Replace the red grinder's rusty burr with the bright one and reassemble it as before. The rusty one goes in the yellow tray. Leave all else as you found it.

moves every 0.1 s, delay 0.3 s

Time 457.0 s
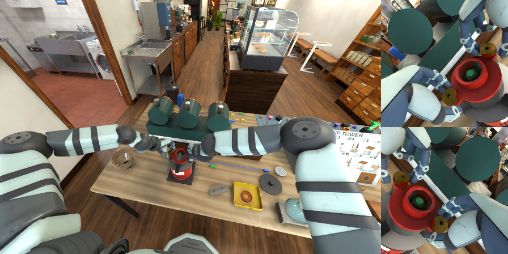C546 R500643338479598500499500600033t513517605i520562605m505563605r492534556e560554291 L473642343519598492460500408033t513484604i520438605m505438605r492466556e396568294 E510545

R495500508 L499500511
R483500502t500504499 L486500509
R479500499t502506499 L481500507t497496500
R477501497t507507500 L478500507t493494500
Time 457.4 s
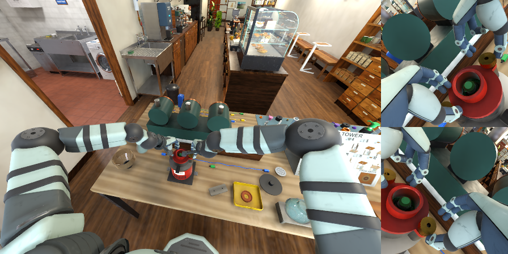C546 R504643343479598500499500600036t512514605i520562605m505563605r492534556e563556291 L479642346519598491460500408035t513485604i520438605m505438605r492466556e401568299 E510545

R477501494t512509500 L476500505t490493500
R483500482t515512500 L475499491t487489499
R494499470 L481498475t490487498
R507498471t500500501 L496498471t498497499
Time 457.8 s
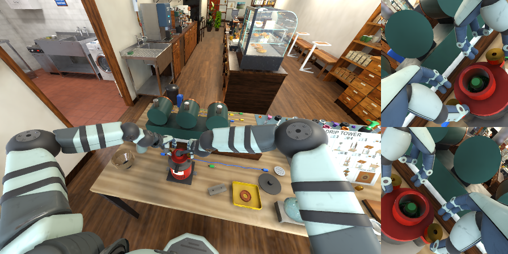C546 R498643343480598499499500600041t503509603i520562605m505563605r492534556e556557293 L473642349519598491460500408041t522491605i520438605m505438605r492466556e397569298 E510545

R514499478t497497501i501492500 L510497477t502502500
R517500487i501486500 L517498485
R520501493t498498500i501488499m499494499 L521500486
R524501498i500496499m498488498e518505499 L523501487i502510499
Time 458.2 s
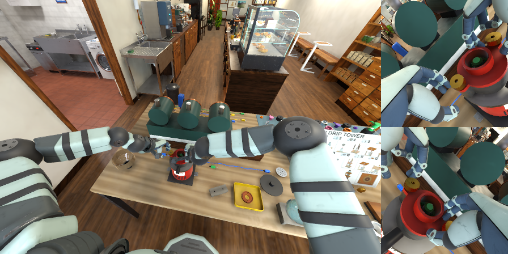C546 R497643334480598500500500600036t516520604i519574606m505563605r492534556e558554290 L468642340519598492460500408030t509480604i520438605m505438605r492466556e393569288 E510545

R523501501i499499500m498485498e516505499 L524501491t501501500i501514499
R518500513i497494499m498486497 L524499505i500514499
R507498525i497491499m500495499 L519497521i500505500m501509499e519502517
R493498525i499496499m500502500 L507498525i501498501m500505500e511504510
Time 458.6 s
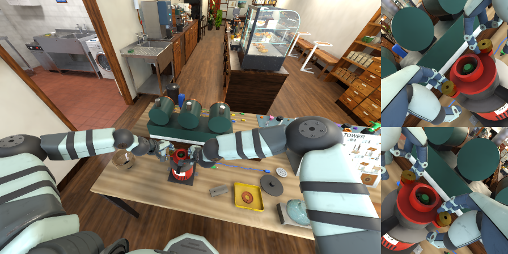C546 R503643332479598500499499600039t513517605i523566606m506570606r492534556e565554288 L474642338519598493462501408040t512483604i520429606m504432606r492466556e397568291 E510545

R486501514i500501500m501504501 L497500519i502492502m500501500
R483501504m500504501 L487502512i501495500m500499500
R481500500t504504500 L483501508t497497500
R479502497t508506500m500501500 L480501507t493495500
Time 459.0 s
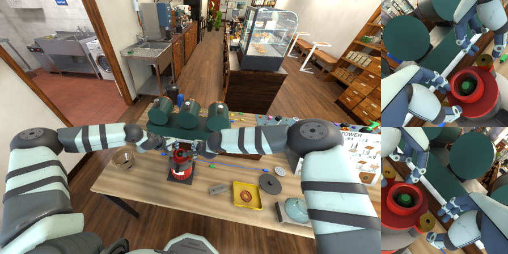C546 R504643343479598500499500600031t513516605i520560605m505558604r492534556e563556291 L479641345519598492460500408031t513484604i519443605m505439605r492466556e401569299 E510545

R477502494t512508501 L476501504t490493500
R483500482t513512500 L474500491t487490499
R494499470 L480498476t488487498
R508498471t500501500 L496497472t498497499
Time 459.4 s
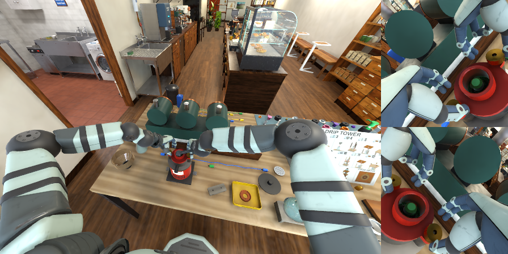C546 R497644344480598499499500600041t504508604i520562605m505562605r492534556e556557293 L473642349519598491460500408041t523491605i520438605m505438605r492466556e397569298 E510545

R515499477t497498501 L511497477t502501500
R518500486t497497500i501486499 L517498485t504503501
R520501493t498498500i501489499 L521500486i501504500
R524501498i500497500m498489498e518503498 L523501488i502511500
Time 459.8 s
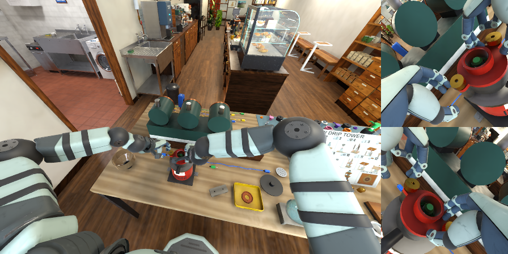C546 R497643334480598501500499600036t516519604i519574605m505562605r492534556e558554290 L468642340519598492460500408031t509481604i520437605m505438605r492466556e393570288 E510545

R524501501i499499500m497486498e516506499 L524500491i501515500
R518500513m498486498 L524499504i500514499
R507498525i497491499m499495499 L519497521i500505500m501510499
R494497524i499496500m500502500 L510497524i500498500m502506499
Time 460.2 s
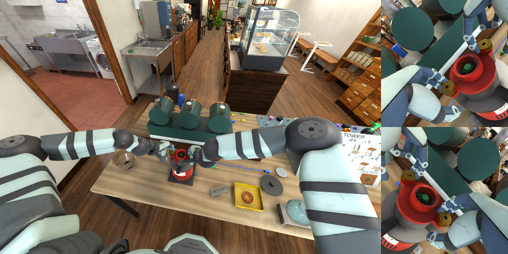C546 R502643333479598500499499600039t513516604i522566605m506570606r492534556e565554288 L474642338519598493462501408040t513484604i520429606m504432606r492466556e397568291 E510545

R487500514i500500501m501504501 L497500519i501493501m501502500
R483501504i500502500 L486502512m500499500
R480501500t503504500 L482501508
R478502497t508506500i500501500m500501500 L479502507t493495499m500498500
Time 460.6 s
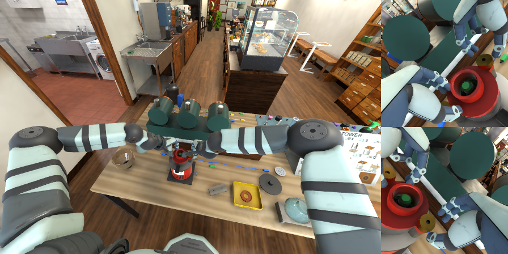C546 R504643342479598500499500600031t513516604i519560605m504559604r492534556e564556291 L479641345519598492460500408031t513484605i519442605m505439605r492466556e401567299 E510545

R477501494t512508501 L477502505
R484500482t513512500 L475500492t489492499e481507483
R496499470t506507500 L481498476t488488499e479505479
R508498470t500501500 L496498471t497497500e486504486
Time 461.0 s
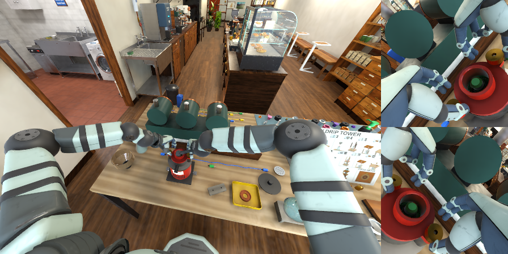C546 R497643343480598499499500600041t504508604i519562605m505562605r492534556e556557293 L473642348519598491460500408039t523490605i520438605m505438605r492466556e397568298 E510545

R515499477t497498500i501492499 L511496477t501500500e500500500
R518500487i501485499 L517498485t503502500
R520502493i501488499m499494499 L521500486
R524501497t499499500i500496499m497489498 L523500488i502510499
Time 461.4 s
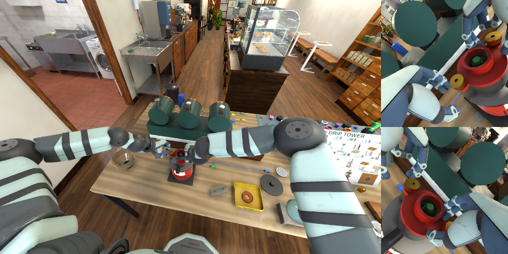C546 R497643334480598501500499600037t516519604i519575606m505563605r492534556e558555290 L468642340519598492460500408031t509481604i520438605m505438605r492466556e393570288 E510545

R524501501i500499500m497486498 L524500491i502515499
R519500513m498486497 L524499505i501514499m501506500
R508498525i497491499m500495499 L519498521i501506499m501510499
R494498524m500502500 L510498524i500499500
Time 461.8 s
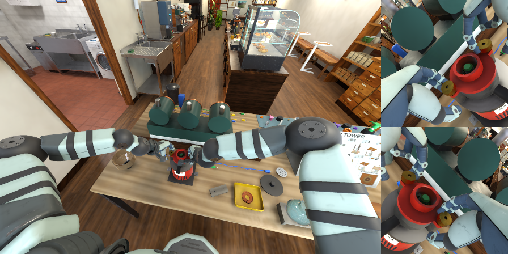C546 R502643332479598500499499600039t513517604i522565605m507571606r492534556e565554288 L474642338519598493462501408040t512483604i519429606m504432606r492466556e396569291 E510545

R486500514i499500500m501504501e486509505 L496501518i501496501m501501500
R482501504i500502501 L486502512i500496501m500499500
R480500500 L482501508t498498500m500498500
R478501497t508505500 L479501507t493496500
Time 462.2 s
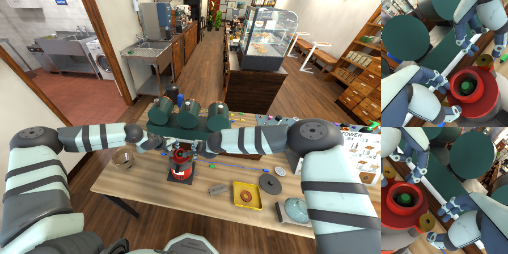C546 R504643342479598500499500600030t513516604i520560605m505559604r492534556e563555291 L479642345519598492460500408030t512483604i520442604m505439605r492466556e401568299 E510545

R477502494t513507501 L476501505t490495500
R484500482t514511501 L474500492t489492500
R495499469t506508500 L480498476t487488499
R508499470t499501500 L496497471t496496499
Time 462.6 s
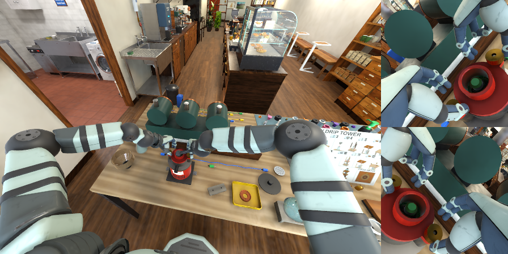C546 R497643343480598499499500600041t503508604i520562606m506562605r492534556e556558293 L473642348519598491460500408039t523490605i520438605m505438605r492466556e397569298 E510545

R514499478 L511497478t501500500e498502498
R518500486t497498500i501484499 L517498485t503502500e506503507
R520501493i501487498m498495499 L521500487i501503500e510501511
R524501497i500494499m497490499 L524501488i502509499
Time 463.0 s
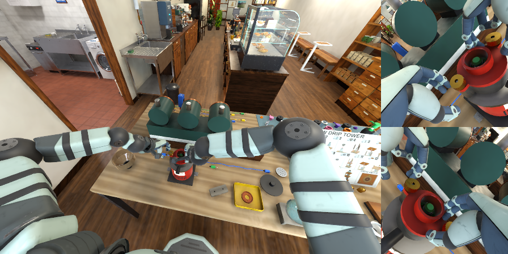C546 R497643334480598501500499600038t516518604i519575606m506562605r492534556e559555290 L468642340519598492460500408031t509481604i520437605m505438605r492466556e393569288 E510545

R525501501i499500500m497487498 L526500491i502514499
R520500514m497486498 L527499504i502515499m501503500
R510498525i497492499m499491498 L523498519i502512499m502507500
R495497524i499496500m500501500 L510497523i501501500m502505500
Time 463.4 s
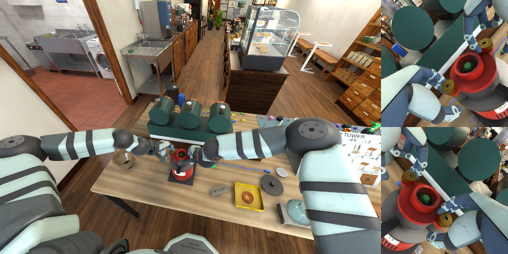C546 R502643332479598500499499600038t513517604i522564605m507571606r492534556e566554288 L473642338519598493462501407039t512483604i518428606m504435605r492466556e397569291 E510545

R486500513i500501500 L496500518i500496500m502501500
R482501504m501504501 L485502512i499495501m501500500
R480501499 L481501508m500499500
R478501496t508504500 L479502506t493500500
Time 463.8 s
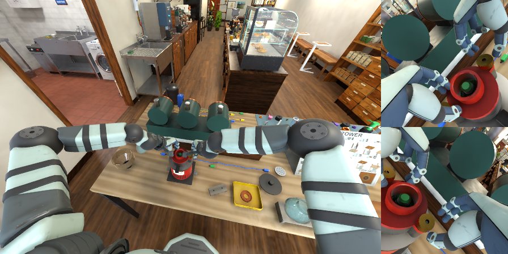C546 R504643342479598500499500600030t513517604i519560605m505558604r492534556e563556291 L479641345518598492460500408030t512483604i520443605m505439605r492466556e401567299 E510545

R476501492t513505501e487507503 L476502503t488500500m500499500
R480500480t517507501 L472501489t484500500
R489499469t518510501 L471501475t480502501
R502499472t504504500 L483504472t476503501
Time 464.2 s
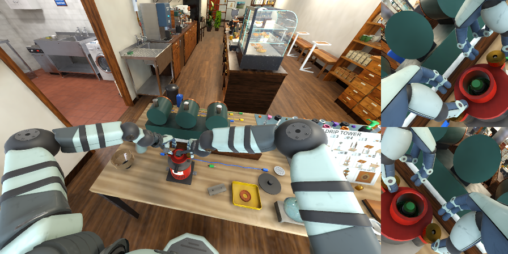C546 R498643344480598500499500600038t500512603i520562605m505562605r492534556e556557293 L474642349519598492460500408033t526483604i520438606m505438605r492466556e397568298 E510545

R510500481t497500500 L506501480t491502500
R517500489t495498500i502488500 L518499487t501500500e506501507
R520501493i501487499 L521499489t505500500
R514501504i501490499m498493498 L520499499
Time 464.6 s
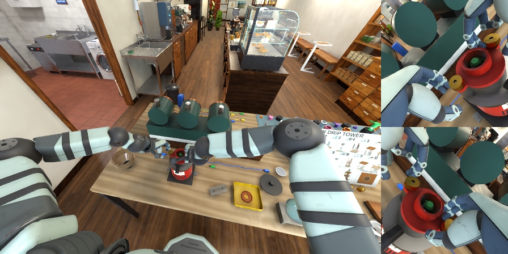C546 R497643334480598501500499600037t518518604i518572605m506563606r492534556e559555291 L468642341519598492461500408034t511484605i519437606m505438605r492466556e393569289 E510545

R508501513i500498500m497489498 L519499509i505504500
R505500512i500502501m497489498 L517499508
Ri500504500m498493498 L507499504i503506499
Ri500503500m499500500 Li501501500
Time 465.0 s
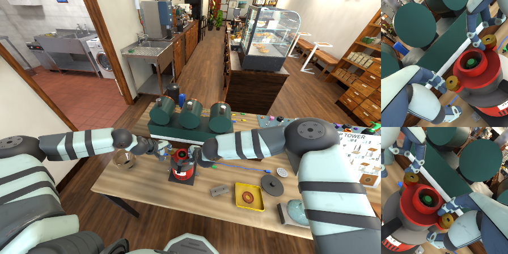C546 R502643334479598500499500600035t513517604i520559605m508569606r492534556e566555290 L472642340519598493463501407035t512484604i515435605m505438605r492466556e397569291 E510545

Rm500503501 Li500499500
Rm501504501 Li499498500
hold
R504499499
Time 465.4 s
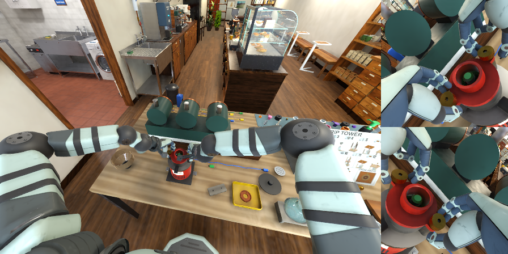C546 R499643338479598500499500600031t513516604i520562605m504559604r492534556e560556291 L473642343519598492460500408033t512484604i521440605m505438605r492466556e395568295 E510545

hold
hold
hold
hold
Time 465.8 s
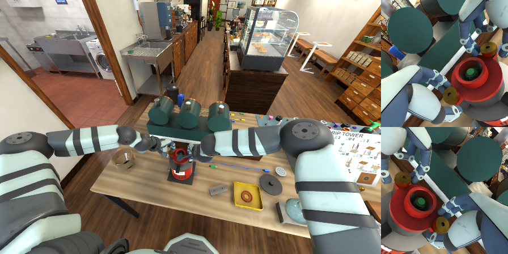C546 R500643338479598500499500600033t513516604i520562605m505562605r492534556e562556291 L474642343519598492460500408034t512484604i520438605m505438605r492466556e397568294 E510545

R500499500t500503500i500497500m500497500 Lt500497500i500503500m500503500
R500500500t500507500i500494500m500494500 Lt500493500i500506500m500507500
Rt500510500i500491500m500491500 L502500499t500490500i500509500m500510500
Ri500492500m500492500 Lt500494500i500506500m500503500
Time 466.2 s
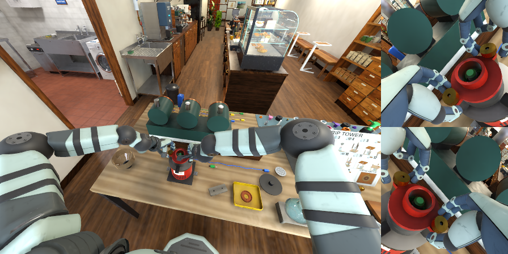C546 R500643338479598500499500600033t513516604i520562605m505562605r492534556e561556291 L473642343519598492460500408034t513484604i520438605m505438605r492466556e397568294 E510545

R501499499t500505498i500499499m500498499r500500499 Lt501494498i500502499m500502498r500500499
R501499499500501500500t501514495i499497498m500495497r500500497 L501499498500501500500t502485495i499505498m499506497r500500497
R501499499500508500500t502522491i499493497m499490495 L501499499500508500500t502477492i498509497m499510496
R501499499500515500500t501521493 L501499499500515500500
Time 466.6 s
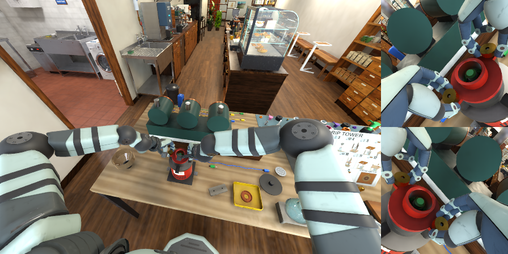C546 R500644338479598500499500600021t513522605i520554605m505557606r492534556e561556291 L473642343519598492460500408022t512478605i520444605m505444606r492466556e397568295 E510545

R501498499501519500500t500514496i499495499m500491497r500500498 L501499500500518499500i499511497m500511496r500500498
R502498499501520500500t501514496m500491497r500500498 L502499499500519499500r500500498
R502499499500520500500t503517494i499495498m500490496r500500498 L502499499500520500500t500486496i500508498m501507498r500500498
R502499499500518500500t504520493i499494498m499488495r500500498 L502498498500519500500t499484495i499509498r500500498
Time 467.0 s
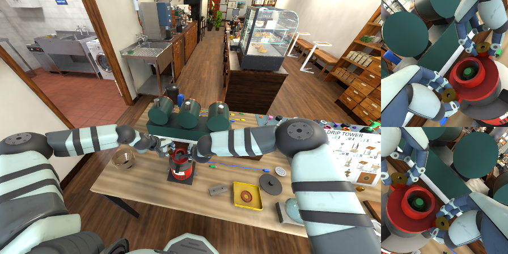C546 R500644338479598502510500600017t513525603i520553604m505557605r492534553e558556292 L473642343518598490451500413019t513476604i519444605m504445604r492466553e396569294 E510545

R503499498500512500500t505521492i499494498r500500498 L502498498500512500500t498482494i499510497m500507498r500500498
Rt505522492i499493498m499487495r500500498 Lt497480493i498511497m500508497r500499498
Rr500501498 Lt497479492i498512496r500499498
Lm500508497
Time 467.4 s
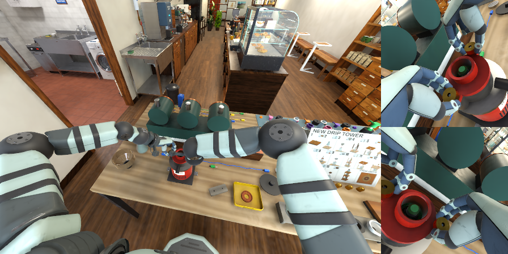C546 R500643338481598508536500593017t511525604i519552604m505557605r492534550e549557292 L474642343515598485429500430018t516476604i520444605m505446604r492466550e397568294 E510545

Lt496479492r500499499
hold
Rm500486495r500501499
hold
R502499498
hold
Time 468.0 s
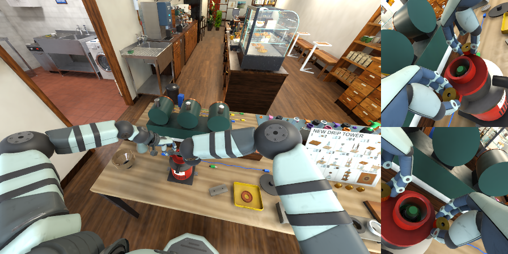C546 R500643338481598509540500592017t512525604i520552604m506557605r492536547e548557292 L474642343514598485426500432018t515475604i520444605m504446604r492464548e398568294 E510545

Lt495479492m501508497r500499499
hold
R501499498
Rt505521492m498486494
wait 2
R502499498t505520493i499494498 Lt496480492
Rt502510497i499497499m500493497 Lt497490497i500505499m500504499
Rt499500500i500501500m501500500 Lt500501500i500499500m500501500
Rt499499500m500501500 Lm500499500
Ri500501500
Rt500500499m500501500 Lt499500500i500499500m500499500
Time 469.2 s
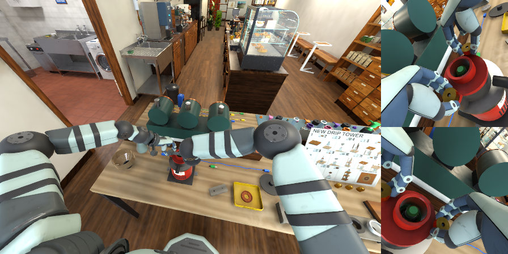C546 R500643338481598508540500592017t513525604i520552604m505557605r492536547e547557292 L474642343514598485427500432018t514476604i520444605m505446605r492463547e397568294 E510545

Rt500499500i500501500m500501500 Lt500501500i500498500m500499500
Rt500494500i500505500m500505500r500500501 Lt500505500i500495500m500495500r500500501
Rt501489501i500512501m500508500r500499504 Lt499510500i500491500m501490500r500501504
Rt501488501i500516501m500510500r500498505 Li500492500m501488500
Rt501490500m500508499r500498506 Lm501493500r500501504
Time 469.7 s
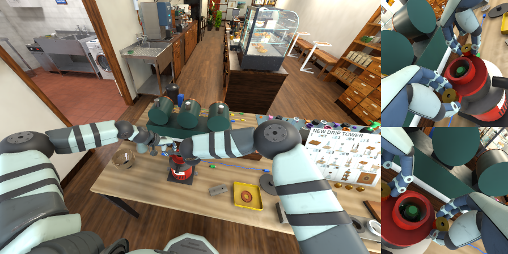C546 R500643338481598508540500592021t512522604i520554604m505559606r492536547e547557292 L474642343514598485426500432023t514478605i520442605m504444605r492463547e397568295 E510545

Ri500506500m500504500 Li500499500m500498500r500501504
Rt500497500r500500503 Lm500501500r500501504
Lr500501503
Lr500501502
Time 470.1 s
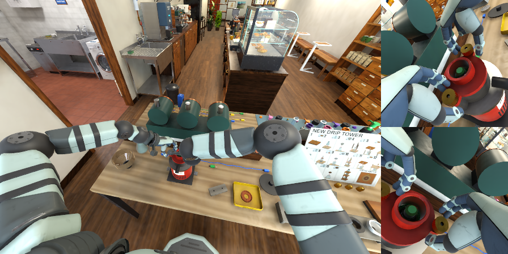C546 R500643338481598508540500592046t513511605i520569606m505569605r492534552e547557292 L474642343514598485426500432042t513487605i520433605m505432605r492464551e397568295 E510545

Rr500500501
hold
R501496499 L501496499
R502491499 L501491499
R502485499 L501485499
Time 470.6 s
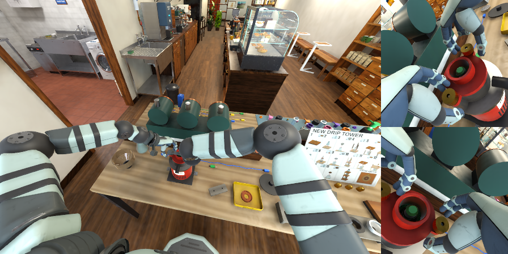C546 R500643338481598508540500592050t512508605i520571605m505570606r492534555e547558292 L474642343514598485426500432042t513488605i520434605m505433605r492466555e397568295 E510545

R502481498 L501481498
R508481497500501500500 L493483498501500500500
R517485496499501499500 L481489498502501500500
R530494494499502499500 L467497498503502499500
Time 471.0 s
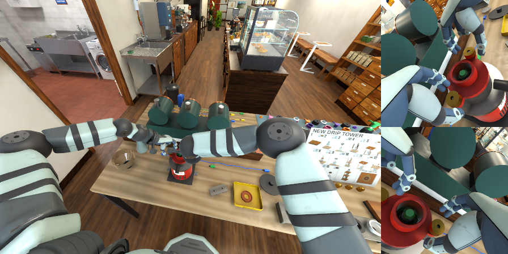C546 R500639338481598508540500592050t512508605i520571605m505570606r492534556e547555291 L474638343514598485426500432042t513488605i520434605m505433605r492466555e397567294 E510545

R543504493499503498500 L454503498504503499500
R552513491499505498500 L447509498505503499500
R554518491499505498500e538508498 L445513498506503499500
R554521490498505497500e537513498 L446515497506503499500
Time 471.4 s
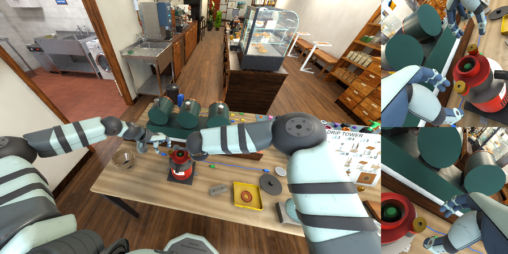C546 R509635337482598508542500591050t513508605i520571605m505570606r492534556e553551290 L464635343515598488425503434042t513488605i520434605m505433605r492466555e392566289 E510545

R554521491498505497500e537511495 L445516498506503499500
R553520491499504498500 L446517498506504499500
R553521491499504498500 L445517498506504499500
R553521491499505497500 L445516497505503499500
